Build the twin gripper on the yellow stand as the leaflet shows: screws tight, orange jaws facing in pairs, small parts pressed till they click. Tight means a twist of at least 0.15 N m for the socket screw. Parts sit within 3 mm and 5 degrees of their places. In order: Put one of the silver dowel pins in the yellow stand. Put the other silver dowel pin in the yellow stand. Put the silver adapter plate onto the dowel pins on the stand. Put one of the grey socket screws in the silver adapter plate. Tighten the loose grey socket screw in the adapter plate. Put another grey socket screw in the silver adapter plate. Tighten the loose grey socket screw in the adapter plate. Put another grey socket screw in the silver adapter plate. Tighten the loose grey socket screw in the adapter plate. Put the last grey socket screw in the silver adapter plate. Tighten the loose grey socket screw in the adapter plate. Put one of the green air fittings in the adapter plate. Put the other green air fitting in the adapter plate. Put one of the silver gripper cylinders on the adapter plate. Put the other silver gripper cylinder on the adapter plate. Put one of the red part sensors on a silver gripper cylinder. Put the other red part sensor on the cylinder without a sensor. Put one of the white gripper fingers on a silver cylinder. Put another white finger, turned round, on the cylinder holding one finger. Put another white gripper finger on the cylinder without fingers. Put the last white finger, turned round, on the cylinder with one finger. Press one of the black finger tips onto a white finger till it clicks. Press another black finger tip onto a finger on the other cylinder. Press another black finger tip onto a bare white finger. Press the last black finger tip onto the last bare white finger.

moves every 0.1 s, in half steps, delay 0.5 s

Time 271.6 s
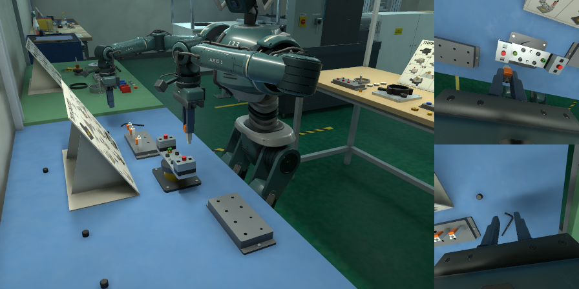C525 R387613596500600500457500590030e434554655 L480592471499600500456499590016e543540431

hold
hold
L497500497
L492502494
L494512495
L498520499
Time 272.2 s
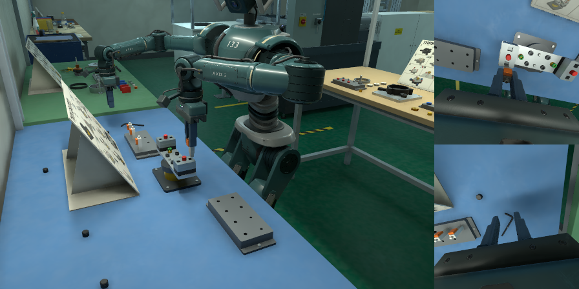C525 R387613596500600500457500590030e434554655 L481600470500600500457500590016e546544430

L500524500
L500522500
L500514500
hold
hold
L500506500500498500515
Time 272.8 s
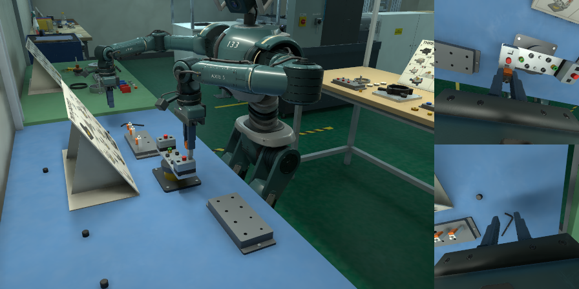C525 R387613596500600500457500590030e434554655 L480602469500600500456500590016e545545430

L500506500500498500508
L500504500500500500500
hold
L500492500
L500480500
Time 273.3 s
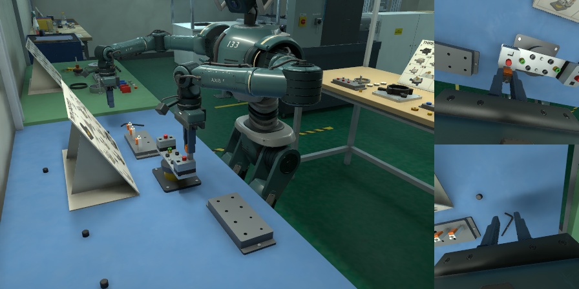C525 R387613597500600500457500590030e434554655 L480604469500600500456500590016e545545430

L500466500
L500456500
L493454506
L484460517
L469476536500500500507e450476507
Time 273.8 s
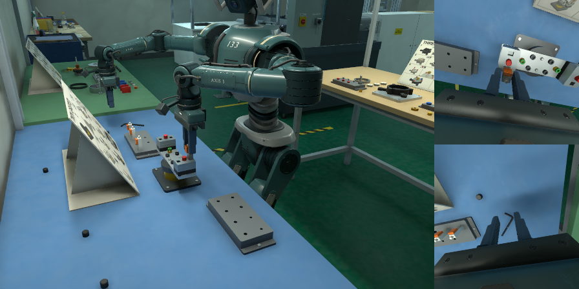C525 R387613596500600500457500590030e434554655 L480604469500600500456500590024e545545430

L452494556e422476513
L438508571e400480522
L432518579e392486530
L428524582e391494539
L427526584e393500547
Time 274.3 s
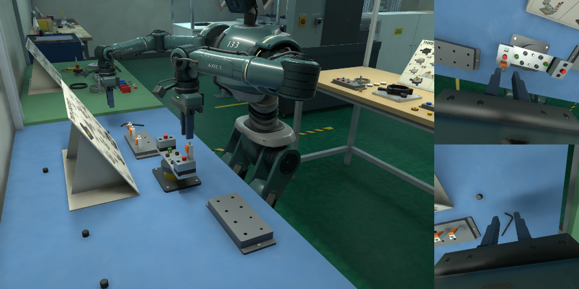C525 R387613596500600500457500590030e434554655 L478593472499600500456500590024e543542431

L427526583e399504553
L428526582500502500500e405506560
L428526582e411508566
L428526582e419510572
L432528579
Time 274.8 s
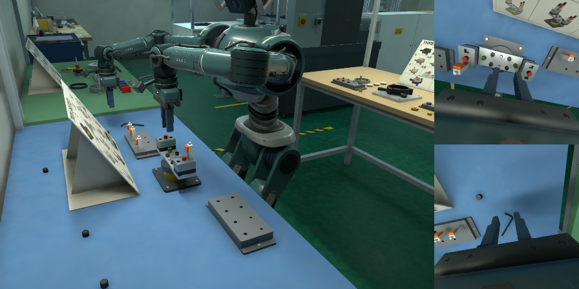C525 R387613596500600500457500590030e434554655 L461597492500600500456500590031e517537437

L434530574
L444534563
L457540546
L473542529
L487538512
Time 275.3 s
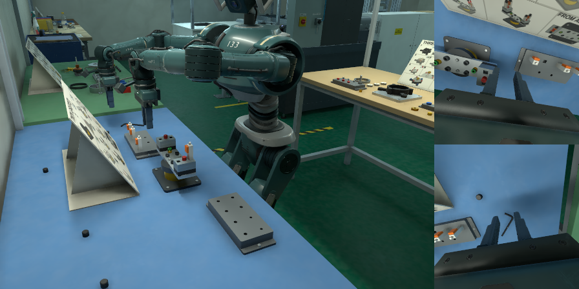C525 R387614596500600500457500590030e434554655 L441604515501600499457501590031e491539455

L496526501
L499512498
hold
hold
hold
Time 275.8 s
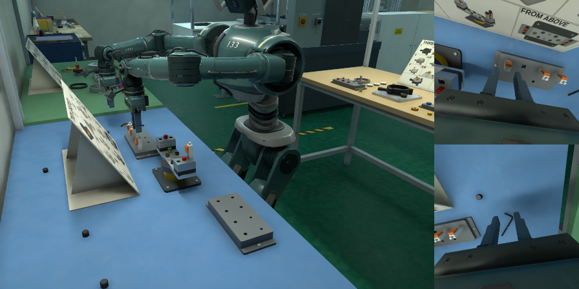C525 R387613597500600500457500590030e434554655 L430613528501600499457501590031e478546471

hold
L505508503
L507520504500498500500
L506530505e499508502
L501534502
L500532500
L500526500500500500470
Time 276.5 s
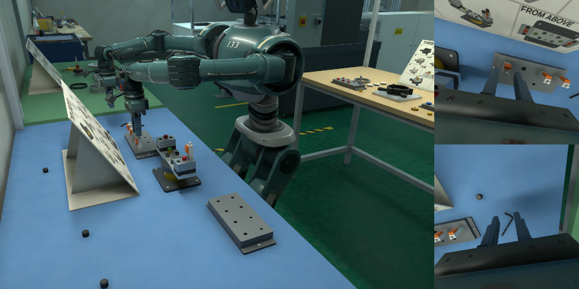C525 R387613596500600500457500590030e434554655 L430616528500600500457500590031e478548472

L500514500
hold
hold
hold
L500494500
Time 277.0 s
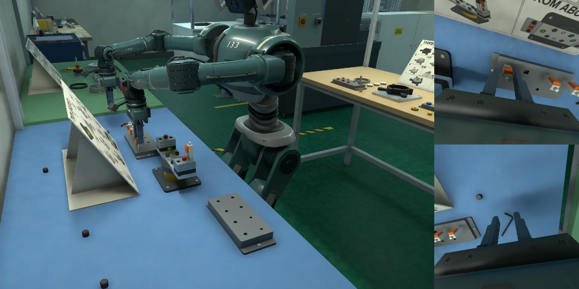C525 R387613596500600500457500590030e434554655 L431624529500600500456500590030e477551472

L500486500
L500480500
L500474500
L503460497500504500500
L506446492502514499500
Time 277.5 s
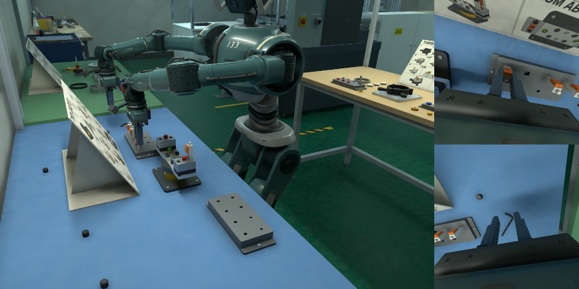C525 R387613596500600500457500590030e434554655 L431625529500600500456500590016e477552473

L515436475500536500500
L527432458500558500500e529460458
L535444450499570498500e536468452
L536462447499574498500e541482448
L536474447499578498500e541490450
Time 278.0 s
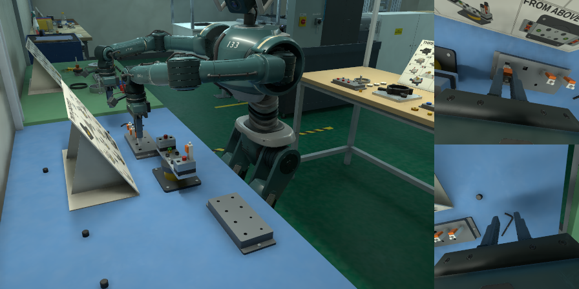C525 R387613596500600500457500590030e434554655 L431617528500600500458500591016e478549472

L536478447499578498500
L536482447498578499500
L536482445498576501500
L536482445500578500500
L536482447499578498500e549498462
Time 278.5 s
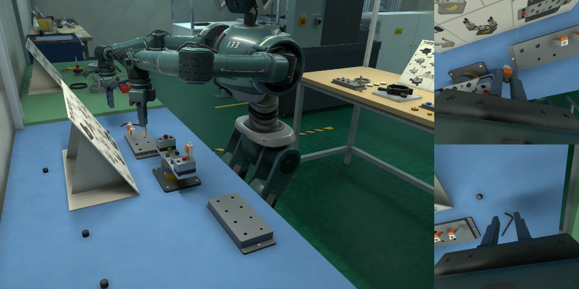C525 R387613596500600500457500590030e434554655 L439603516500600500515500599016e486541460

L536482447499576498500e550494466
L536482447499578498500
L536482447500578500500
L538482447500578500500
L536482447498578501500
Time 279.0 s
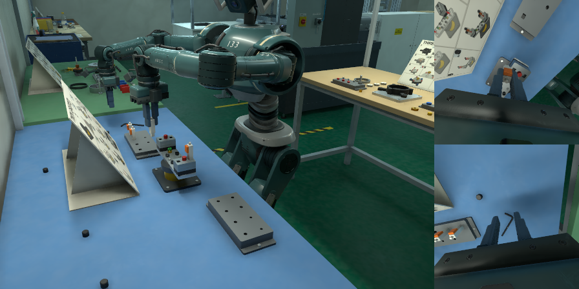C525 R387613596500600500457500590030e434554655 L448598503499600500573500568016e499541447

L536482445498578499500e558498476
L536482445499576498500
L536484447499576498500
L536492447500578500500
L535504448500576500500
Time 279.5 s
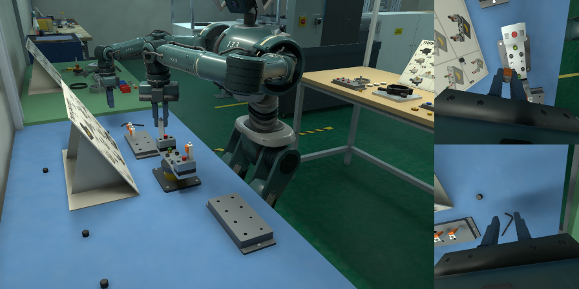C525 R387613596500600500457500590030e434554655 L459592487500600500600500494016e514541438

L532524455500566500500
L526542463498554499500
L515548479498532499500
L504540493500512500500
L500522500e506502498
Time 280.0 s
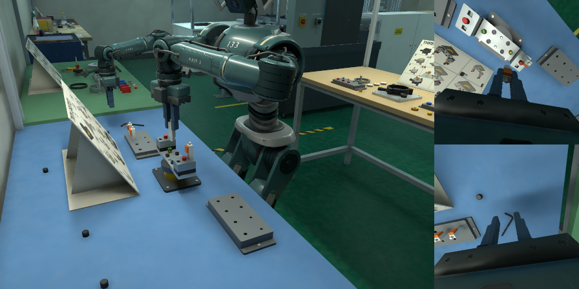C525 R387613596500600500457500590030e434554655 L468589474500600500575500434016e530543432

Le504496499
hold
L500500500
hold
hold
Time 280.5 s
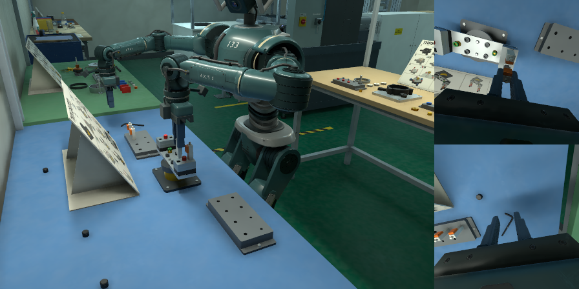C525 R387613596500600500457500590030e434554655 L473598466500600500543500410016e539548430

L495502497502500499500
L493506496
L495514497502498499500
L498520501
L500524500500500500500
L500524500
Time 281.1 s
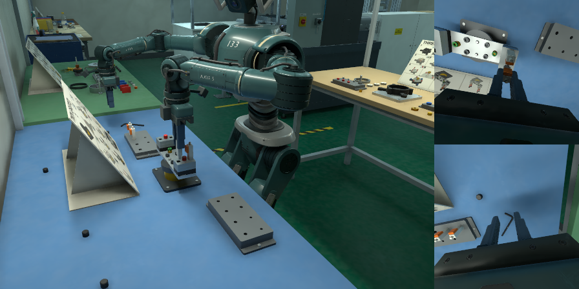C525 R387613596500600500457500590030e434554655 L473599466500600500543500410016e540548430

L500514500
hold
hold
L500508500502500499514
L500508500500500500508
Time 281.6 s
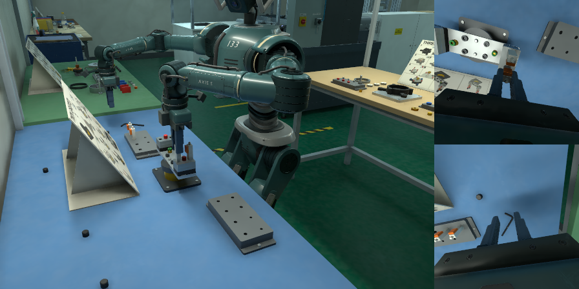C525 R387613596500600500457500590030e434554655 L472603465501600501544501410016e539549430

L500504500500500500500
hold
R502498499 L500496500
R509498489 L499488498
R520496475 L500474500
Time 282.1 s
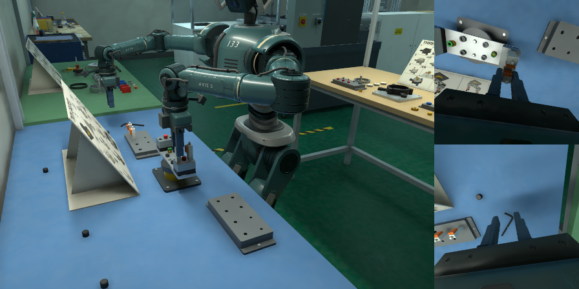C525 R387613597500600500457500590030e434554655 L472605465501600502544501410023e539550430

R536492454 L500460500
R550490437 L499452498500496500500
R561488423502500499500 L499460490500482500500
R567486417 L496470480500464500509
R568490415 L495486470500444500500e510492499
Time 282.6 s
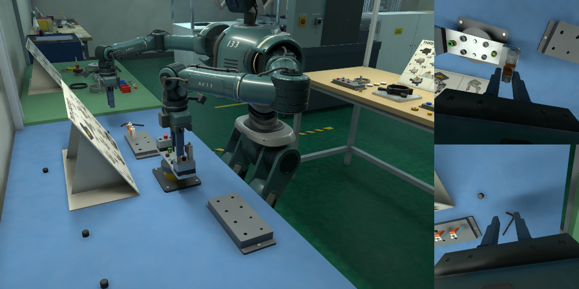C525 R389613595500600500457500590030e434554655 L472603465501600502544501410024e539550430

R562496423 L495496462500430500500e513490500
R551510439501500498500 L496504459500426500500
R537522456e487508462 L494508460500424500500
R519530473e493508477 L494510460500424500500
R508532491e498506494 L494512460500426500500e508506500
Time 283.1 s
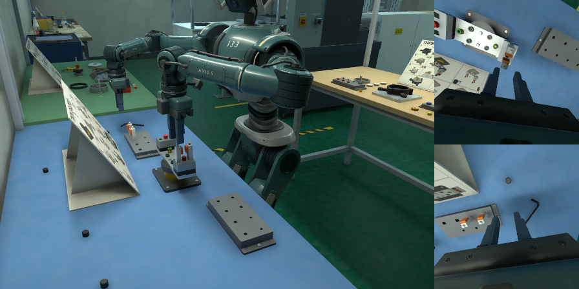C525 R404610575500600501457499591030e429554647 L472593462500600501561501420033e539547430

R502520499e500506500 L494514460498426501500
L496514457498424499500
L496514459500424500500
R500502500 L494516460500426500500
L494512460500426500500
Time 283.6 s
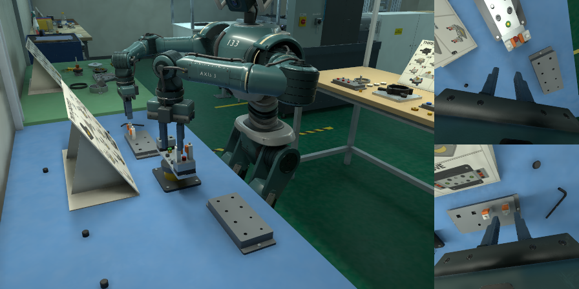C525 R414615563501600502458499591030e425555636 L470595451500600502598501479033e543545430

L494512460500426500500
L496514459500424500500
L494514460498424501500
L494514460498424501500
L494516460500426500500e492500500
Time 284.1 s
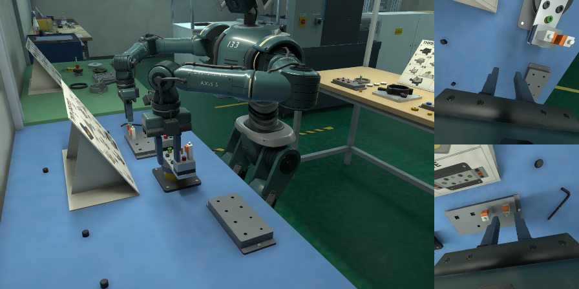C525 R414616563501600501458499591030e425556636 L469598441499600501591500542033e544547430

L494518460500426500500e492500500
L494520460500426500500e492504500
L494524460500424500500e490504501
L495528462500428500500
L496532472500446500500
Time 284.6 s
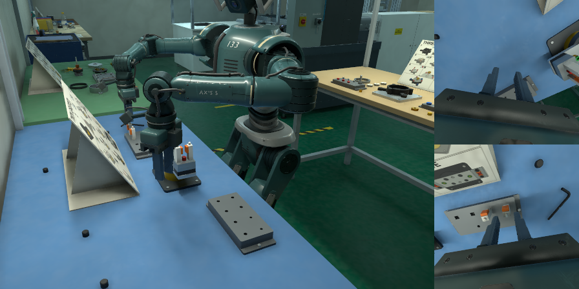C525 R414616563501600501458499591030e425556636 L467603429499600500534500594033e543549430

L499532482500466500500
L500518492498484501500
L501506498
L500500500500500500500
hold
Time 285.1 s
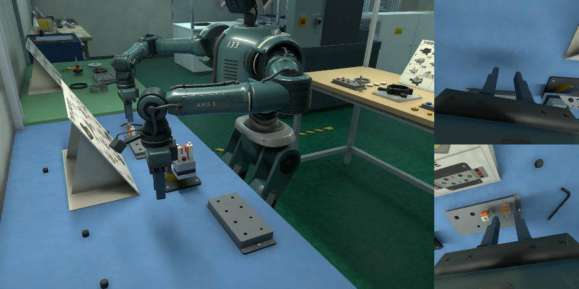C525 R414616563501600501458499591030e425556636 L466608419500600500472500596033e540550430

hold
R500510500
R500522500500502500500
R500530500
R500534500499502502500
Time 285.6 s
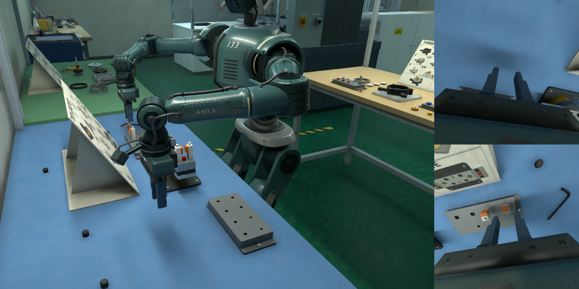C525 R414616563501600501458499591030e425556636 L465613417500600500457500590033e539551430

R500532500
R501526502500502500470
R500514500
hold
hold
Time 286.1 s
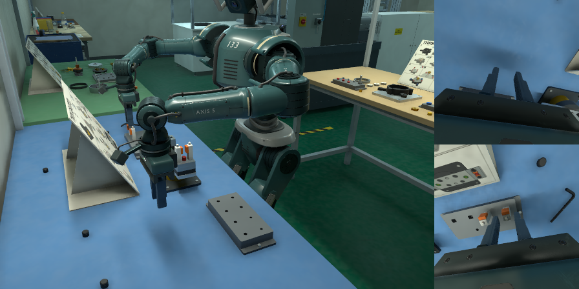C525 R414621563501600501458499591030e425558636 L465613417500600500457500590033e539551430

hold
hold
hold
R500494500
R500486500
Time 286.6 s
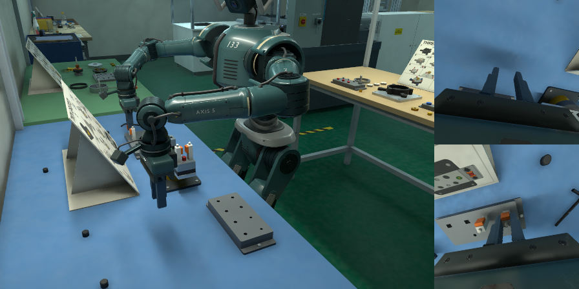C525 R414626563500600501459499591016e425560636 L465613417500600500457500590033e539551430

R500478500
R500474500
R504464499
R508452493
R520436477
R537430456500498500500
R554440438
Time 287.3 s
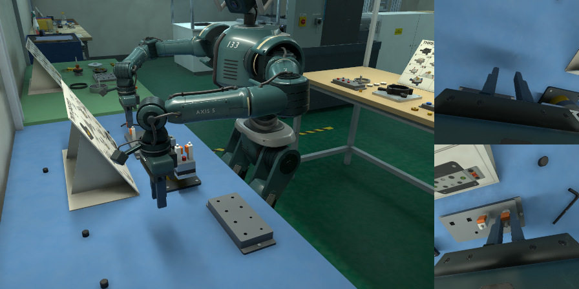C525 R414622563500600501459499591015e425559636 L465613417500600500457500590033e539551430

R566456426
R572466418e487476414 Le501500502
R573470417
R573472417
R573474416
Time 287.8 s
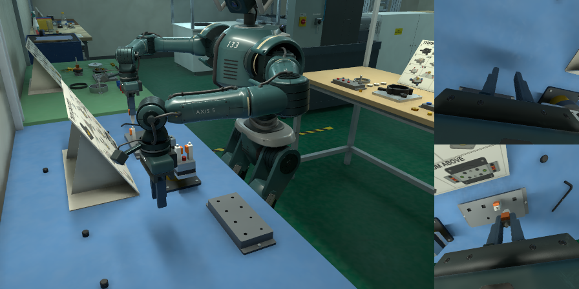C525 R419608558500600500459500591015e424554632 L465612417500600500457500590033e539551430

R573474416
R572474418498498501500
R568480421
R564490429
R550508443
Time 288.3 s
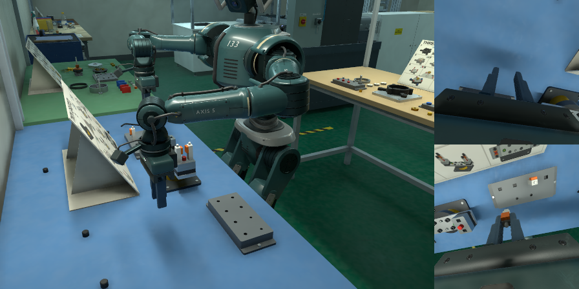C525 R438598536500600501459499591015e421548608 L465613417500600500457500590033e539551430

R532524461
R517534480
R507532494
R500520500
hold
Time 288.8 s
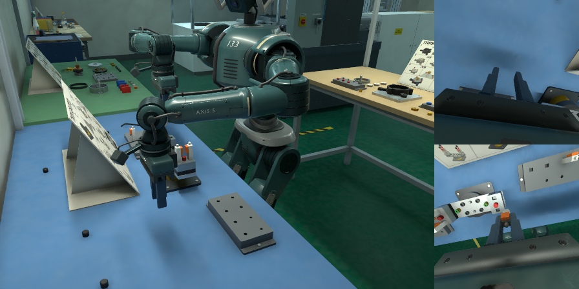C525 R458593512500600500458499591015e427544582 L465613417500600500457500590033e539551430

hold
R500500500
hold
hold
R500504500
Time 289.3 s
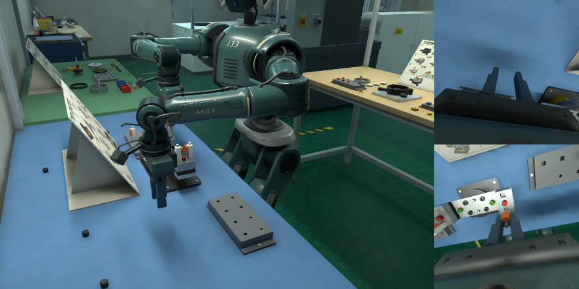C525 R461600508500600500458500591015e430548576 L465613417500600500457500590033e539551430

R500510500
R500516500
R500518500
R500520500
R500518500
R500510500500498500500
R500506500
hold
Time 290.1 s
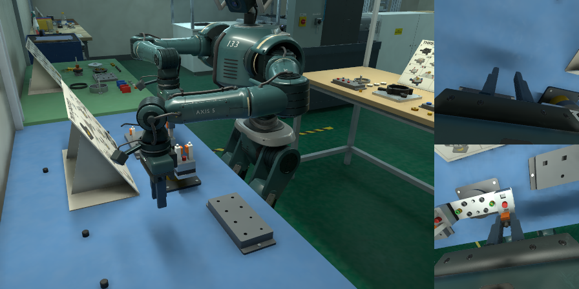C525 R461602508500600500458500591015e430549576 L465613417500600500457500590033e539551430

hold
R500506500500500500514
R500506500500500500508
hold
hold
R500494500
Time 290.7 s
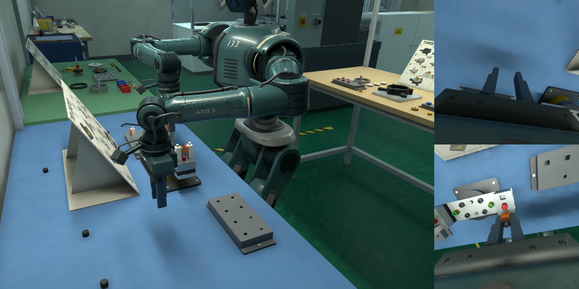C525 R461605508500600500457500590015e429550576 L465612417500600500457500590033e539551430

R500484500
R500472500
R500464500
R497458503
R490452509
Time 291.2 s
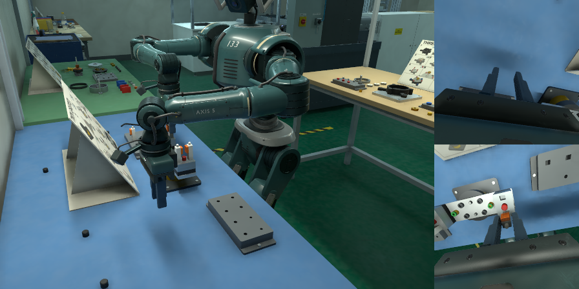C525 R461605508500600500457500590023e429551576 L465613417500600500457500590033e539551430

R476458524502500499507
R459476544
R441496561
R429516571
R425528577
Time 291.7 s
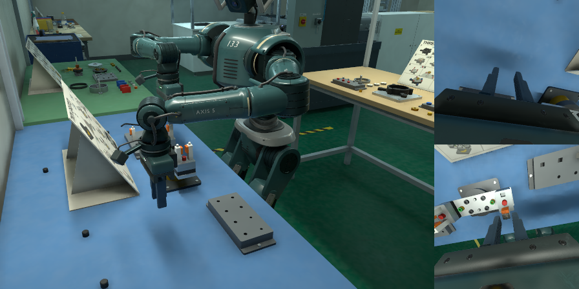C525 R461596509500600500457500590023e430547576 L465613417500600500457500590033e539551430

R423532577
R425534577500502500500
R425534577
R428534572
R434538566
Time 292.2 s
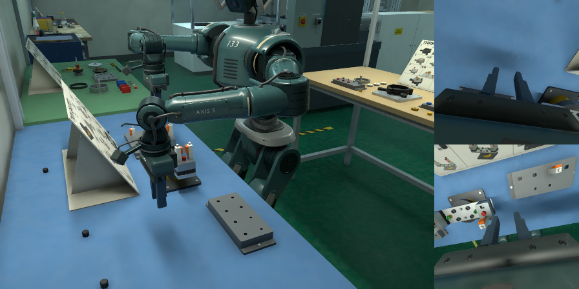C525 R447594523500600500457500590030e424545591 L465613417500600500457500590033e539551430

R447546553
R463552538e506514540
R478548523
R490540509
R498528501
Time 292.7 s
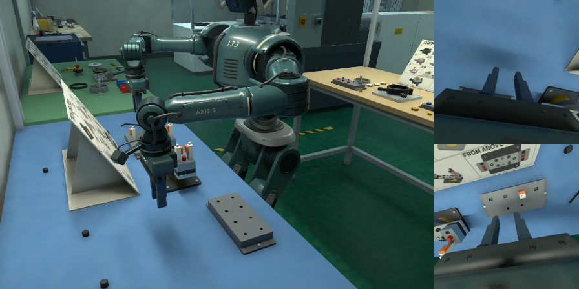C525 R426603544500600500458500591030e421551617 L465613417500600500457500590033e539551430

R500512500
hold
hold
hold
R499510498
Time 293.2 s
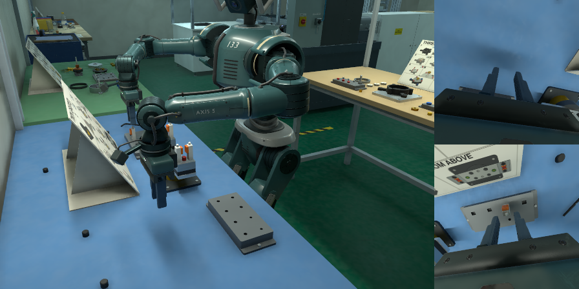C525 R419616552500600501458500591030e422556626 L465613417500600500457500590033e539552430

R500520500
R500530500
R500534500500502500500
R500532500
R500524500500502500470
hold
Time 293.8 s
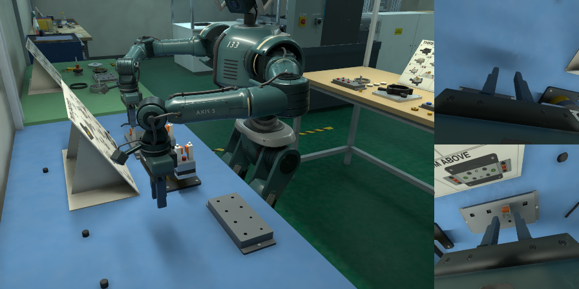C525 R419618551500600501458500591030e422557626 L465613417500600500457500590033e539552430

R500504500
hold
hold
hold
R500500500
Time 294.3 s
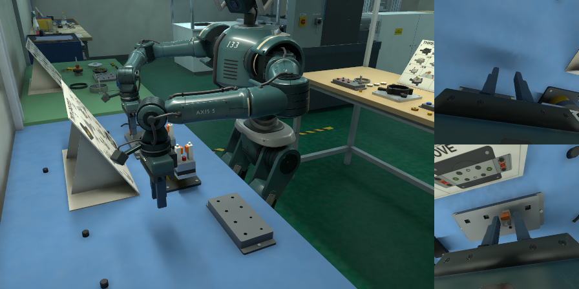C525 R419626552500600501459499591023e423561625 L465613417500600500457500590033e539552430

R500494500
R500486500
R500478500
R502474499500502500500
R506466492500516500500
R511458482500532500500
R521460471500552500500
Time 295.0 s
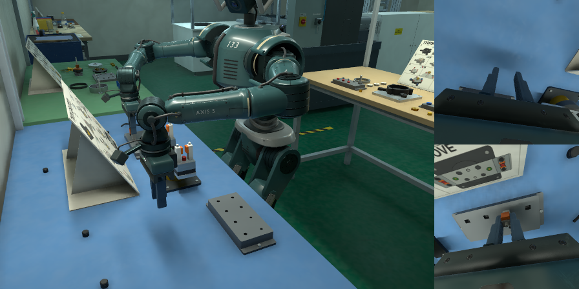C525 R419625551500600501459499591015e423561625 L465613417500600500457500590033e539552430

R527466465500566500500
R528470462500572500500
R528474462500572500500
R526478463499572498500
R526480461499574498500
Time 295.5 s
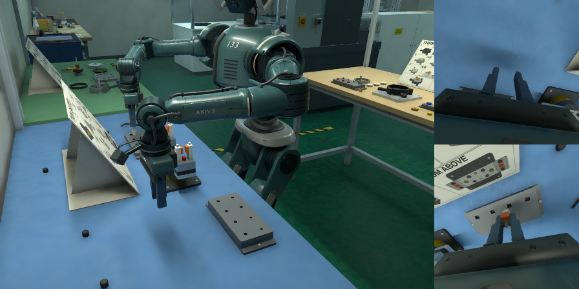C525 R421617550500600500471500596015e422557624 L465613417500600500457500590033e539552430

R528480462500574500500
R528480462500572500500
R528482460500572500500
R528482460500574500500
R526480463500574500500e504484457
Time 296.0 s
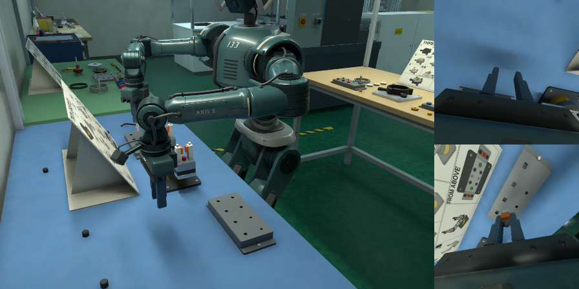C525 R428608538500600500542500591015e421555614 L465613417500600500457500590033e539552430

R526480463500574500500e507482460
R528480462500574500500 Le501496502
R528482462500572500500
R526480463498572501500
R526482463500574500500
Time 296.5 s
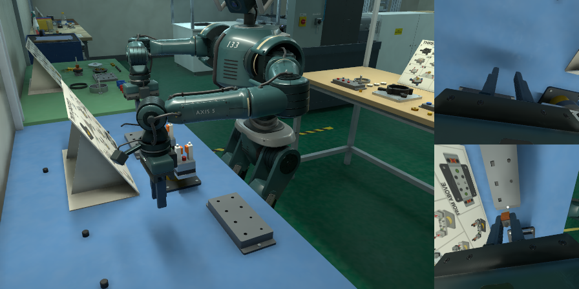C525 R436603528500600500590500543015e421553602 L465613417500600500457500590033e539552430

R528482460500574500500
R528484462500572500500
R528486462500574500500
R526492463500572500500
R524502468500564500500
